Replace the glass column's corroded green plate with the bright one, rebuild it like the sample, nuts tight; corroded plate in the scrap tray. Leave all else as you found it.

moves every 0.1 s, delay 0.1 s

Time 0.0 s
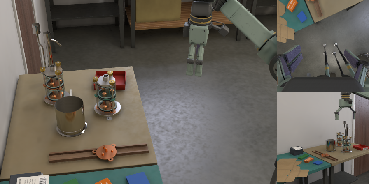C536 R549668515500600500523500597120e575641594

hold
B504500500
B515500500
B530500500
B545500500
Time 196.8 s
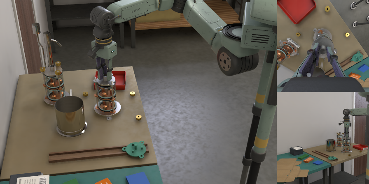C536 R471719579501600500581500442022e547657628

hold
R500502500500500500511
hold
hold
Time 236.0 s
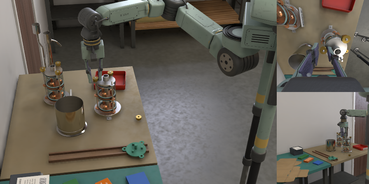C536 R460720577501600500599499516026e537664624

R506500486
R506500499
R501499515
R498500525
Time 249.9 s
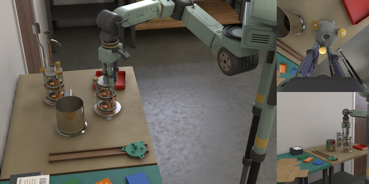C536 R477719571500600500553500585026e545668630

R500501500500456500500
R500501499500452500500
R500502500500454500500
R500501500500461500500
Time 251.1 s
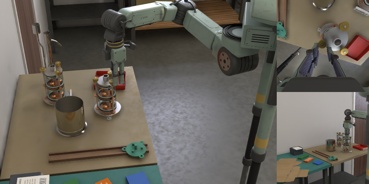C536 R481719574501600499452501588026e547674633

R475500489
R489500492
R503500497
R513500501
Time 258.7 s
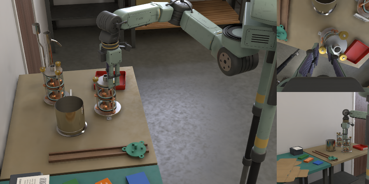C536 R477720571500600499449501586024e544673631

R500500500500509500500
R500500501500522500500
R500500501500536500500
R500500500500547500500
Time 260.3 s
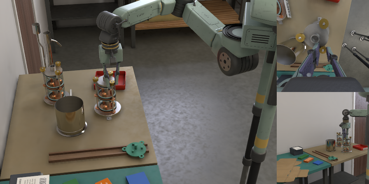C536 R477720571500600499598500517021e546663630

R500500501501501500510
R500500501501501500508
R500500501500501500500
hold
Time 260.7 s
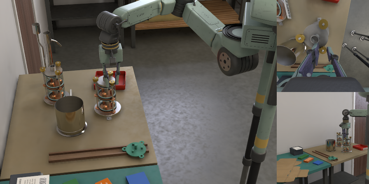C536 R477720572500600500599500516029e546663630

hold
R500494499
R500487499
R501483498500499500500
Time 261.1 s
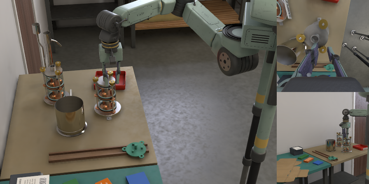C536 R477717571500600500599500516029e547661629

R503484494500497500491
R507487482500495500500
R513493468500492500500
R517497456500490500500
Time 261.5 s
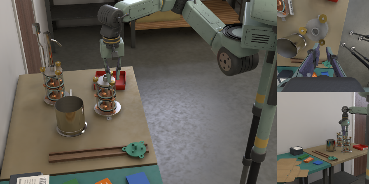C536 R480712566500600499598500522020e546659628

R519500450500489500500
R520503448500488500500
R520507449500488499500
R520512450500487499500
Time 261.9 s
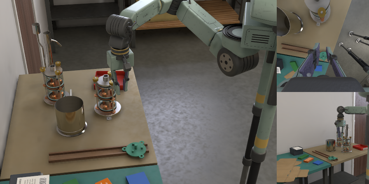C536 R488712545500600500592500538020e539657622

R519517452499487500500
R518525454499486500500
R516532459499485500500
R513540466499485500500
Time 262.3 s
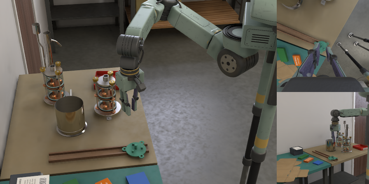C536 R497721525500600500583500556020e527658612

R510544475499486500500
R506543485500489500500
R503538492500491500500
R501526497499494500500
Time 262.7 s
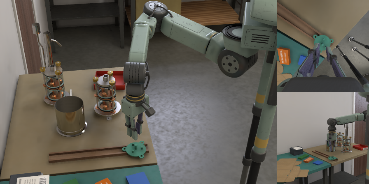C536 R501742515500600501570499572020e517669603

R501516499
R500507500
hold
hold
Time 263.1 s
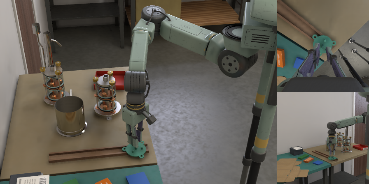C536 R501746515500600500568500573020e517671603

R500504501
R501509502
R501511501
R500509500
R500506500
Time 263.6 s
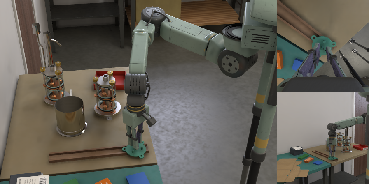C536 R502749515500600500568500573020e517673603

hold
hold
R500499500500500500480
hold
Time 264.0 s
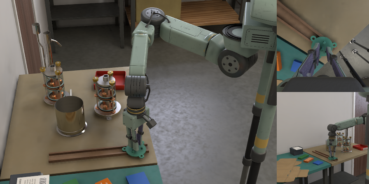C536 R502750515500600500568500573020e517673603

hold
hold
hold
hold
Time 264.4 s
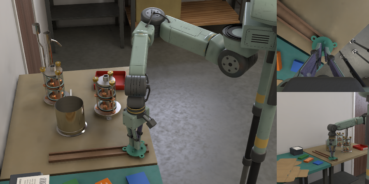C536 R502750515501600500568500573008e517673603

hold
hold
hold
hold
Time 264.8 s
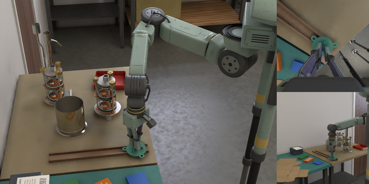C536 R502750515501600500568500573007e517673603

R499494500
R499486500
R500473501
R500462502500501500500
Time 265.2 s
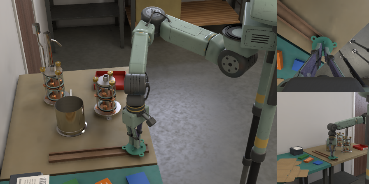C536 R501748515501600500568500573007e517672603

R499452505
R498449509500502500500
R496450515500502500500
R494452522501502500500
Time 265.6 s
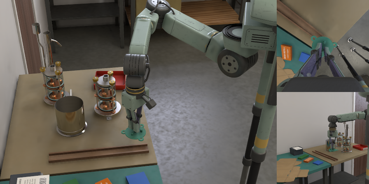C536 R501729517500600499569500572007e521663606

R493457530501502500500
R491464537500502500500
R489474544500502500500
R488484549500502500500
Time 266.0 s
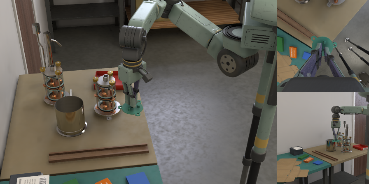C536 R497708532500600499572501570007e533656617

R488493550501502500500
R487498552501502500500
R487500552
R487500553500502500500
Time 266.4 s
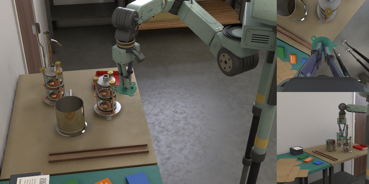C536 R492706551500600499573500568007e542659625

R487500552
R487500552501502500500
R487500552e522493508
R487500552501502500500e520490506
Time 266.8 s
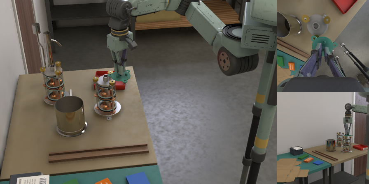C536 R485706574500600499575500566007e552663633

R487499553e516497506
R487500552500501500500e512504506
R487501552500501500500
R488503551501502501500
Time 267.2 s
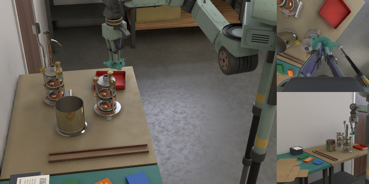C536 R478706599501600499576500565007e559662636

R488510550501502501500
R488518546501502500500
R489529541501502500500
R491537533500502501500
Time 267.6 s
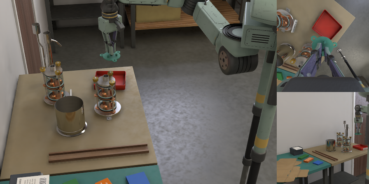C536 R473711618501600499578500562007e560665637

R493544525500502501500
R495549517501502500500
R497548509501502500500
R498543504
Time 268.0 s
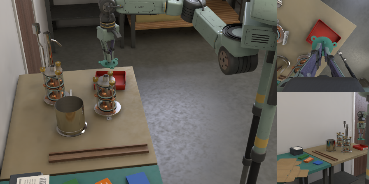C536 R470732631501600500580500560007e560677639

R499531501
R500518499
R500507499
hold
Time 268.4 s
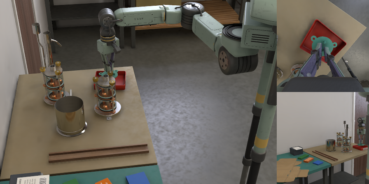C536 R470744631500600500581500559007e560682639

hold
R501504500
R502510500
R502516500
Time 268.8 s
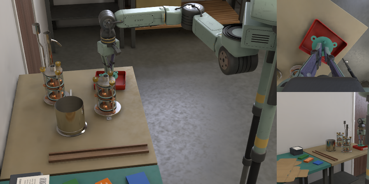C536 R470746631500600500581500559007e560683639

R500517500
R500514500
R500509500
hold
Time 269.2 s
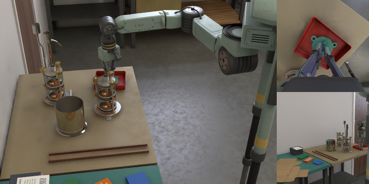C536 R470752631501600500581500559007e560686639

hold
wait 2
R500501500500501500512
hold
R500501500500500500500
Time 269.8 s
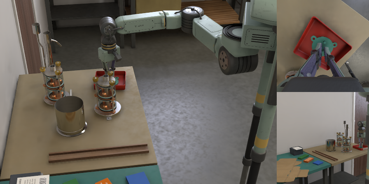C536 R470753631501600500581500559011e560686639

hold
hold
hold
R500497500
R500491500
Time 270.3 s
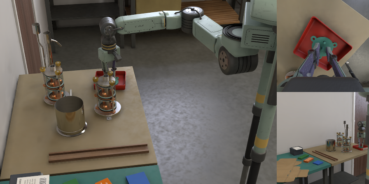C536 R470753631500600500581500559019e560686639

R501480500
R502468499
R505458499
R509451498
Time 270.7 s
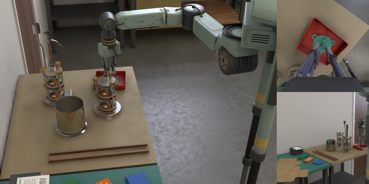C536 R471745631500600500581500559019e561682639

R513451497500500500540
R514455496500500500540
R511466497500500500540
R507478498
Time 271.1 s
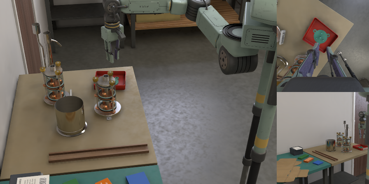C536 R476722630499600500581500559030e566670640

R504488499
hold
hold
hold
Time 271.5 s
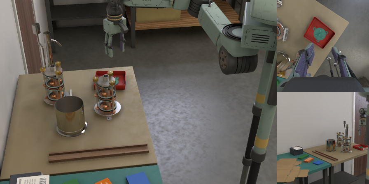C536 R478718629500600500581500559060e567668640

hold
hold
hold
hold
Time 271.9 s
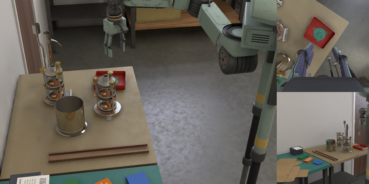C536 R478718629500600500581500559060e567668640

hold
hold
hold
hold
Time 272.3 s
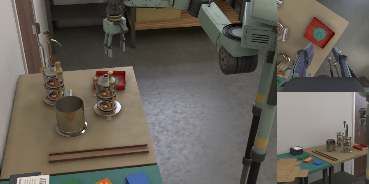C536 R478718629500600500581500559060e567668640

done
